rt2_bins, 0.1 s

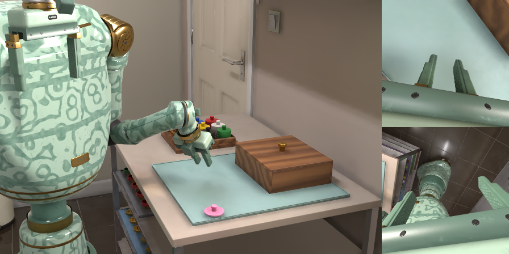R 344 -226 480, 0 0 -100, 0 -100 0, 110. L 264 388 89, 1 52 -85, 100 4 4, 30. Base. Camera 1042 -780 670, -55 77 -32, 82 57 -1

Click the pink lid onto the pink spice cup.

0 128 128 128 128 128 128 0 141 114 127 131 130 119 185 128 128 128
